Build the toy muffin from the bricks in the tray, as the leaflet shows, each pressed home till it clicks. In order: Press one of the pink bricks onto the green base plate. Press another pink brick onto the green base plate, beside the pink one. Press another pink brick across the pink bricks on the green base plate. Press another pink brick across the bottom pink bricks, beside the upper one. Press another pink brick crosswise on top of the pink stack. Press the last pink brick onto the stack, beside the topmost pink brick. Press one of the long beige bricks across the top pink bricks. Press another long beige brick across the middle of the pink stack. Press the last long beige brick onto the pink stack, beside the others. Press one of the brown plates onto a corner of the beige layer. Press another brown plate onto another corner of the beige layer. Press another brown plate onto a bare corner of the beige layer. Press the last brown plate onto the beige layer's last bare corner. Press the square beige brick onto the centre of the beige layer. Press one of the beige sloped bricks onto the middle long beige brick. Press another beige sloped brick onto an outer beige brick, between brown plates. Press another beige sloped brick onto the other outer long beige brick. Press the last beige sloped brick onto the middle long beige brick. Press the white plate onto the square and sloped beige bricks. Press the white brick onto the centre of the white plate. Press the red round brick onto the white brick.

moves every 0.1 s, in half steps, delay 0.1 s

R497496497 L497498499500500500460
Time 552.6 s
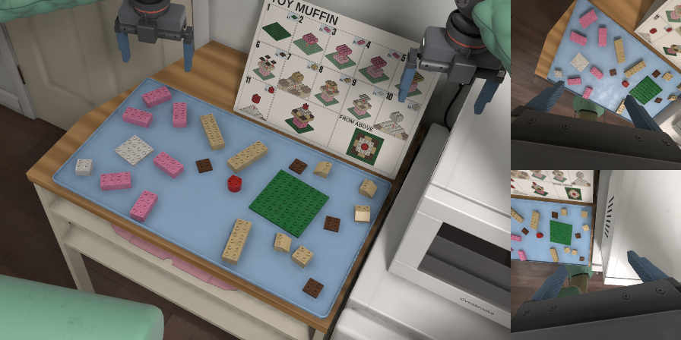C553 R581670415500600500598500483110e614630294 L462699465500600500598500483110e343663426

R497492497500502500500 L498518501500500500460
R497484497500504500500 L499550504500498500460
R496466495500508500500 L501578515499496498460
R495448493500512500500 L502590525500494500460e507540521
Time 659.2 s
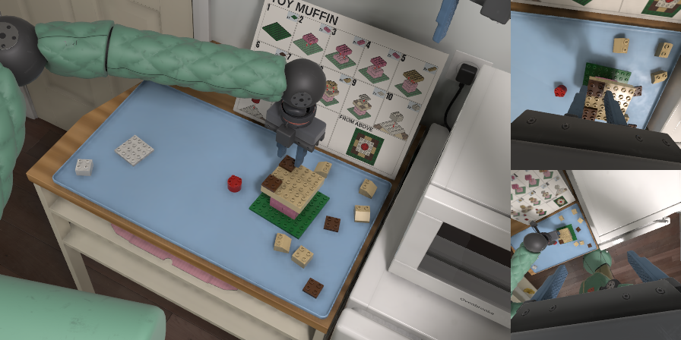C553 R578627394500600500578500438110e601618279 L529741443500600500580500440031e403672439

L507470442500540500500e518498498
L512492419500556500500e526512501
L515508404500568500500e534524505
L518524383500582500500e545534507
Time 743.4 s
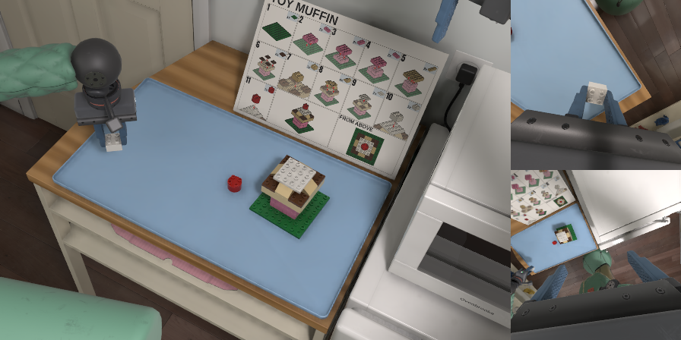C553 R578627394500600500578500438110e601618279 L444736447500600500402500479030e324696427

L627488475499468498500e624474556
L627496475499468498500e624480550
L627498475499468498500e623482544
L625498475502468499500e625480537
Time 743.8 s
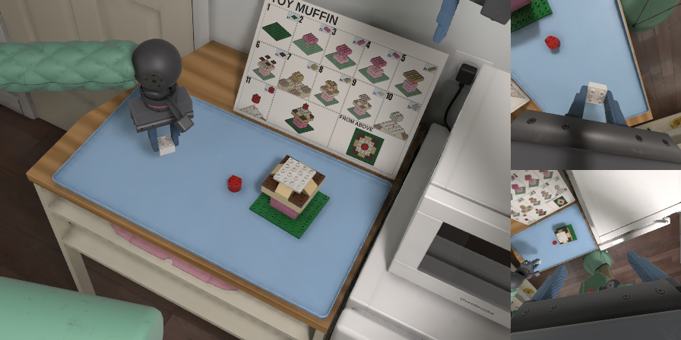C553 R578627394500600500578500438110e601618279 L469735443500600500409500459030e344691436

L626496477502468499500e630482531
L626496477501470497500e627486523
L623498476499470498500e627490517
L623498476499468498500e629490512
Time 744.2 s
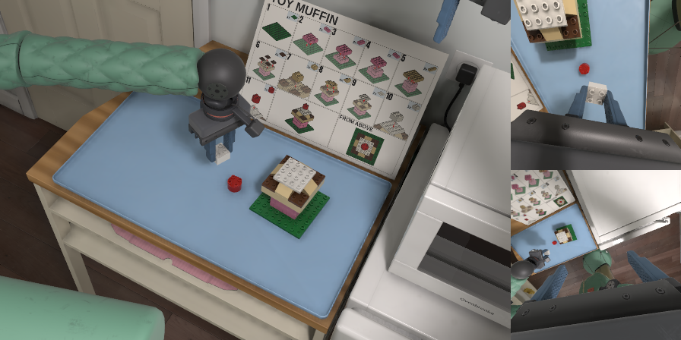C553 R578627394500600500578500438110e601618279 L496734438500600500421500439030e370686442

L611498478502472499500e618492505
L597496481502476499500e604494500
L578496485501480497500e582496497
L561496487501484497500
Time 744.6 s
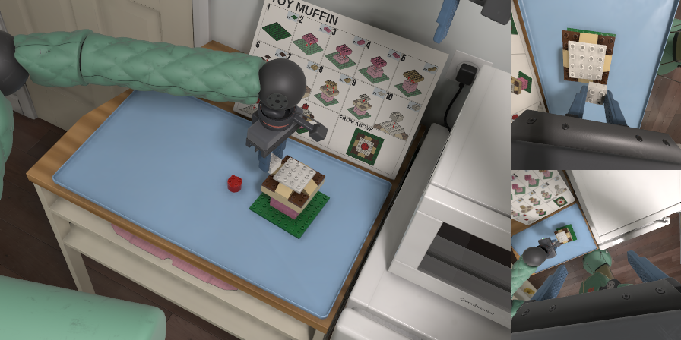C553 R578627394500600500578500438110e601618279 L521735434499600500436499423030e395683443

L539502491501490497500
L523504494500494500500
L510502499
hold
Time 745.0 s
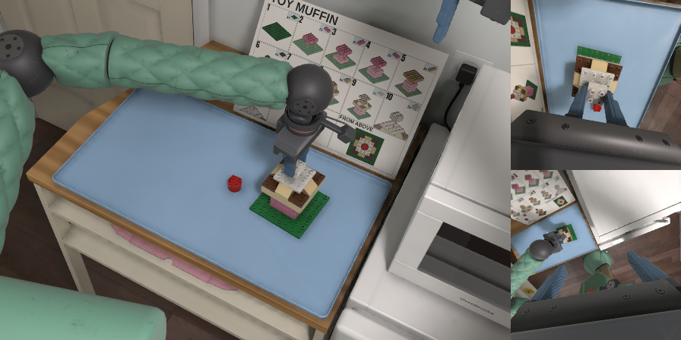C553 R578627394500600500578500438110e601618279 L531735432500600500443500418030e406682443

hold
hold
hold
hold
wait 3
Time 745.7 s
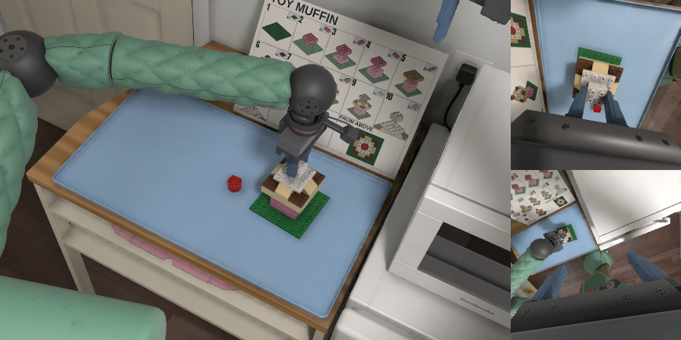C553 R578627394500600500578500438110e601618279 L531736432500600500443500418030e406682443

L495496498
hold
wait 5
L497502499499498498500
L499508498
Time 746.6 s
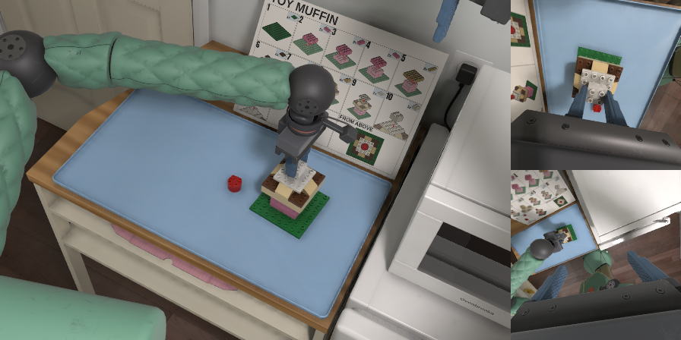C553 R578627394500600500578500438110e601618279 L531736432500600500443500418030e405682443

L499508498
L499506498
L497506499
L497510499
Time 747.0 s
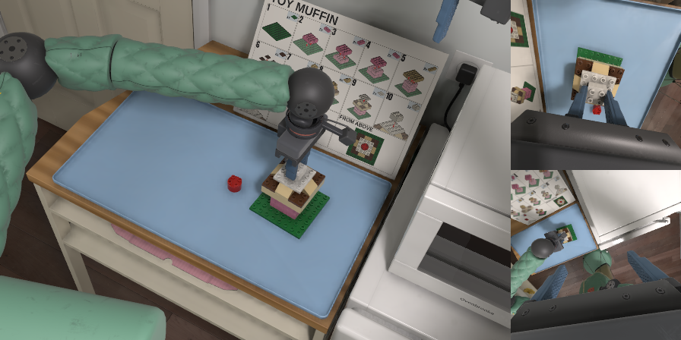C553 R578627394500600500578500438110e601618279 L531738432500600500444500417030e405683443

L497512499
L497516499
L497514499
L497512499
L497506499
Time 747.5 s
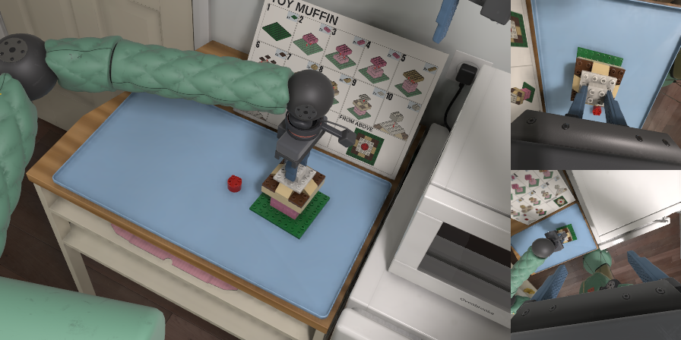C553 R578627394500600500578500438110e601618279 L531739432500600500443500418030e405684443

L497500499
hold
L497498499
hold
hold
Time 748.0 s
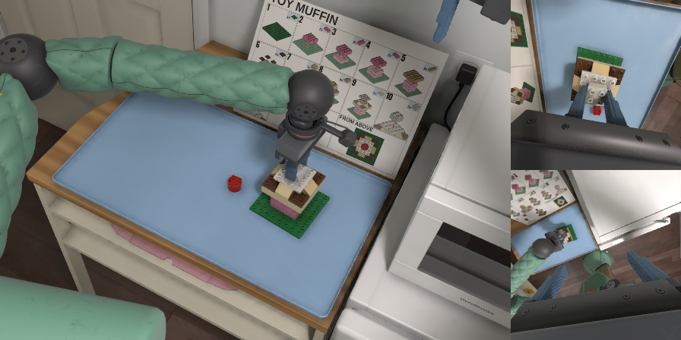C553 R578627394500600500578500438110e601618279 L531739432500600500444500417030e405684443

L497498499500500500510
L497498499500500500507
hold
hold
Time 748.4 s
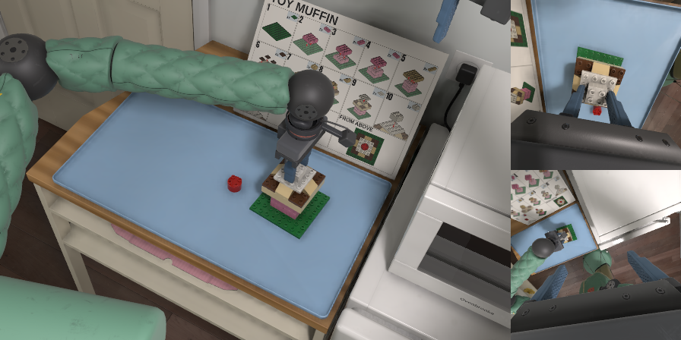C553 R578627394500600500578500438110e601618279 L531739432500600500444500417037e405684443

hold
hold
L497488499e506496498
L497474499
L496460499
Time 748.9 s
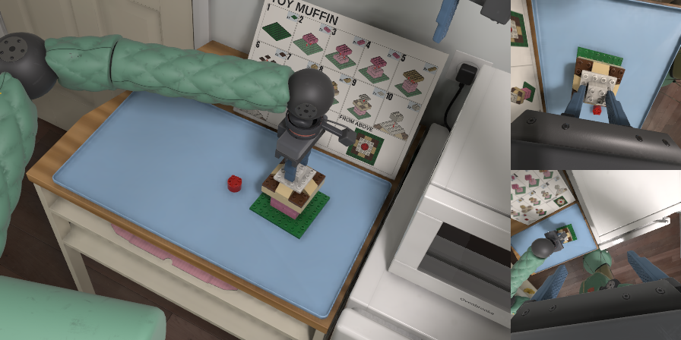C553 R578627394500600500578500438110e601618279 L531737432500600500444500417037e405684443

L492454501502500499504
L480468505500498500500
L465486508500496500500
L444508515500494500500e451510506
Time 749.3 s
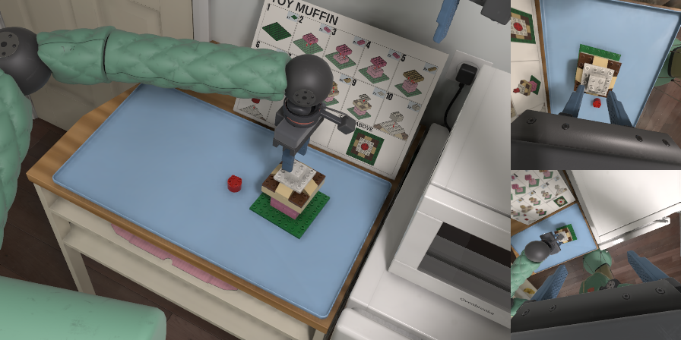C553 R578627394500600500578500438110e601618279 L529730433500600500444500417041e403680442

L427526521500492500500e435518508
L416546525500490500500e425532509
L413562529500490500500e420542509
L420576526500490500500e429546508
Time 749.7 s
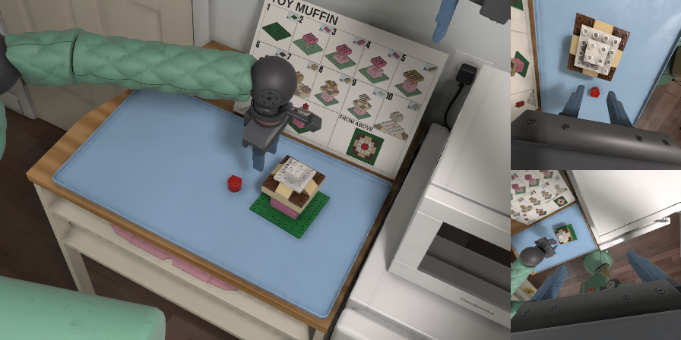C553 R577627394500600500578500438110e601618279 L513738438500600501450501414041e389683443

L438578517500492500500e448550508
L458574513e467548507
L475556507500498500500e483538506
L488536502e493524505
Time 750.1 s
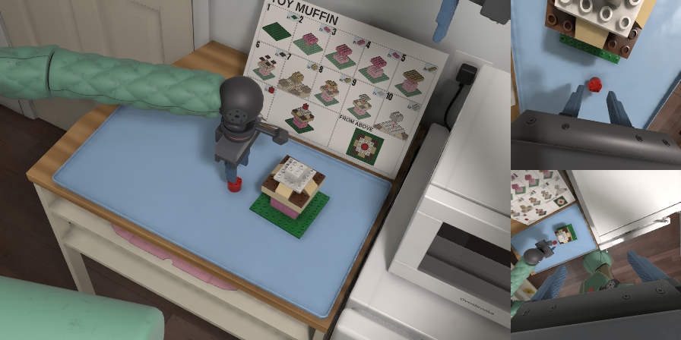C553 R578627394500600500578500438110e601618279 L502754442500600500454501411041e376692444

L493522498
hold
L497500499
hold
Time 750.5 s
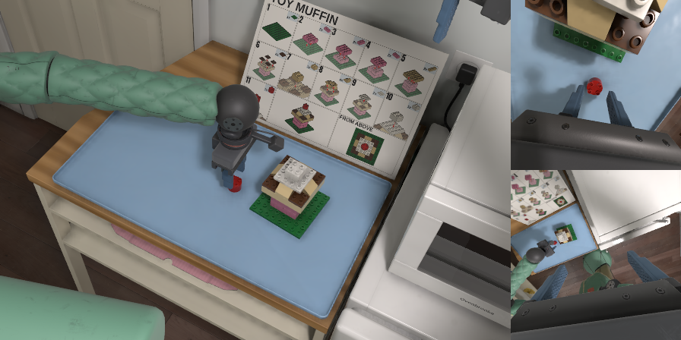C553 R578627394500600500578500438110e601618279 L500759442500600500454501411041e374695445

L499498498
hold
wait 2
L500504500
L500514500
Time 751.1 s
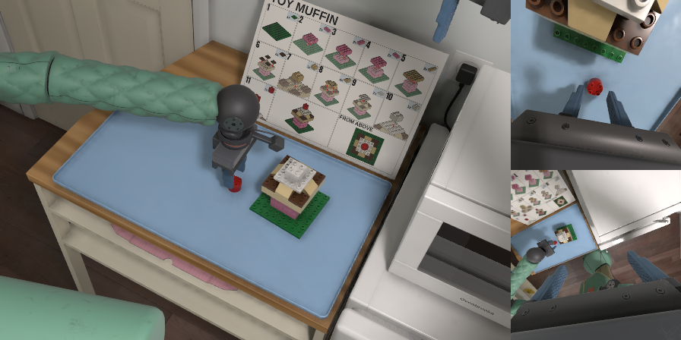C553 R578627394500600500578500438110e601618279 L501759442500600500454501411041e375695445

L500522500
L500526500
L497520499500500500500
L497514499
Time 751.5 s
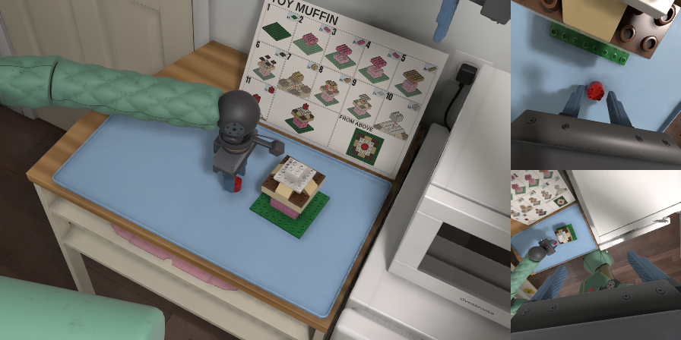C553 R578627394500600500578500438110e601618279 L501764443500600500454500411041e375698446

hold
hold
L497498499500500500478
L497498499
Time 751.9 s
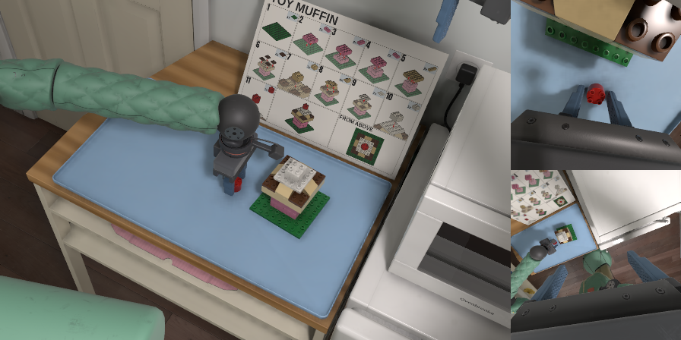C553 R578627394500600500578500438110e601618279 L501766443500600500454500411041e375699446

hold
hold
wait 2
L497486499
L499472498
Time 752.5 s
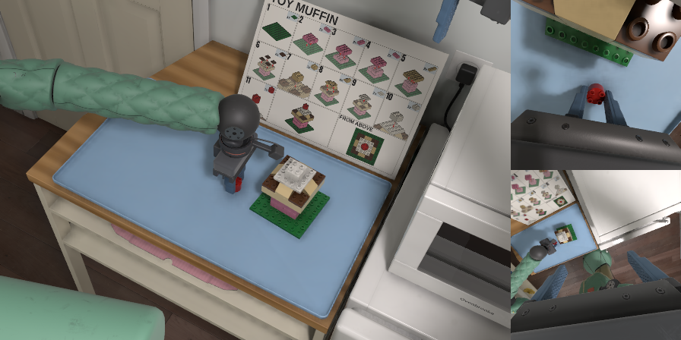C553 R578627394500600500578500438110e601618279 L501766443500600500454500411030e375699446

L505448496e508476497
L513428493500502500500e518464496
L526406489500504500500e532456495
L541392484500504500500e547454494
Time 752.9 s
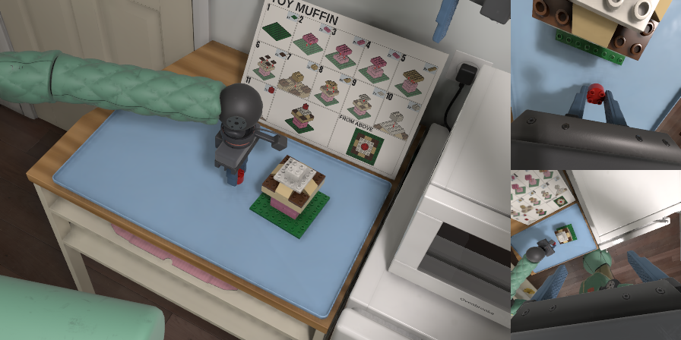C553 R578627394500600500578500438110e601618279 L502756442500600500454500411030e376693445

L558390478500506500500e568452493
L571402473500508500500e578454492
L574426470500510500500
L574446470500510500500
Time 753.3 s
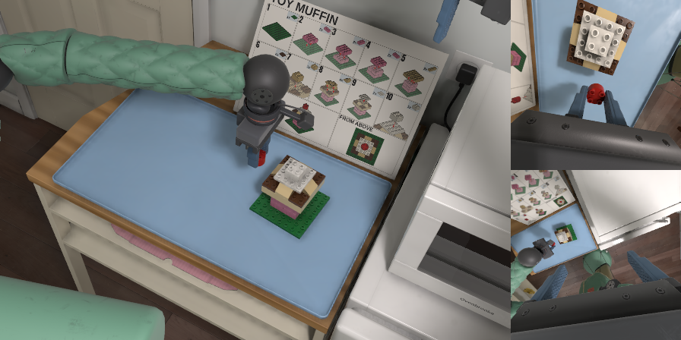C553 R578627394500600500578500438110e601618279 L514735438500600500450500414030e388682443

L562476476500508500500
L550496480501506497500
L533510486501504497500
L516514490e523508500
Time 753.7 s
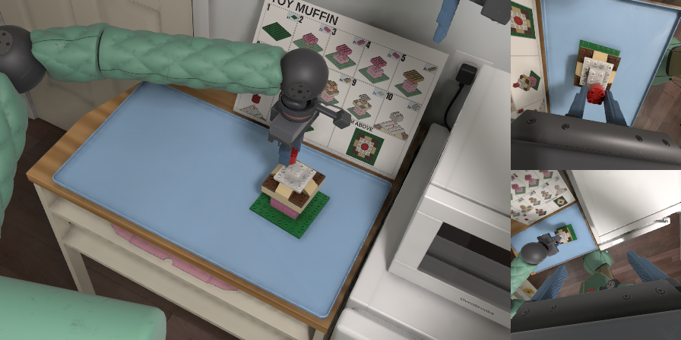C553 R578627394500600500578500438110e601618279 L528729433500600500445500417030e402679442

L506510494500502500500
hold
hold
hold
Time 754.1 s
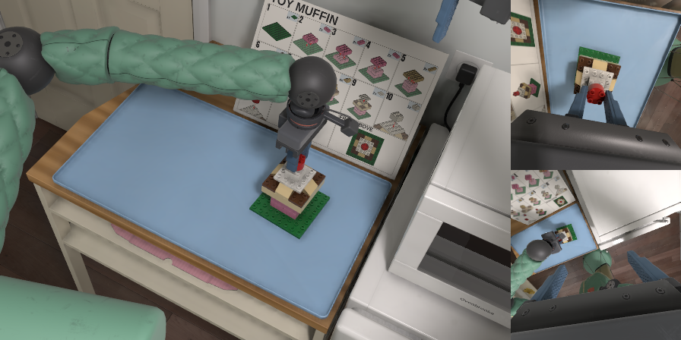C553 R578627394500600500578500438110e601618279 L531731432500600500443500418030e405680442

hold
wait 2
L497502499
L499506498
L499506498
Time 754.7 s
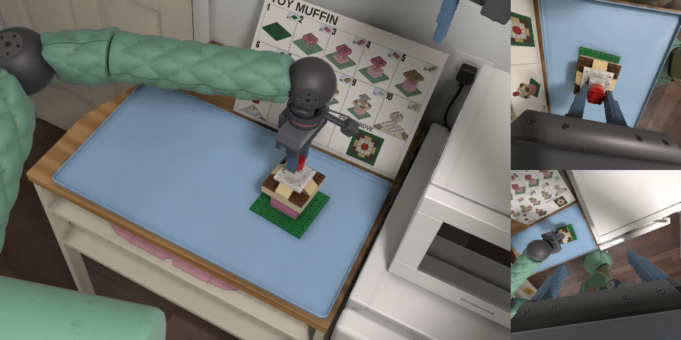C553 R578627394500600500578500438110e601618279 L531732432500600500443500418030e405680442

L497504499
L497506499
L497510499
L497512499
